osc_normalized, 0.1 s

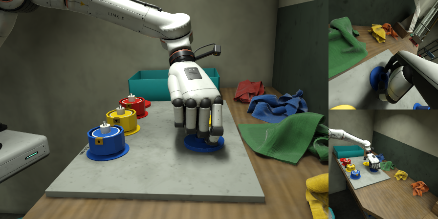R 742 162 827, 0 0 -100, 61 -79 0, 19, tips 24 37 154, 24 94 156, 9 62 97, -14 57 87, -30 57 78. Base. Camera 898 -397 1095, -40 87 -30, 92 40 -5

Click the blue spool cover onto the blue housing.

[-0.050, -0.024, 0.074, 0.000, 0.000, 0.000, 0.93, 0.000, 0.000, 0.000, 0.000, 0.000, 0.000, 0.000, 0.000, 0.000, 0.000, 0.000, 0.000, 0.000, 0.000, 0.000, 0.000, 0.000, 0.000]
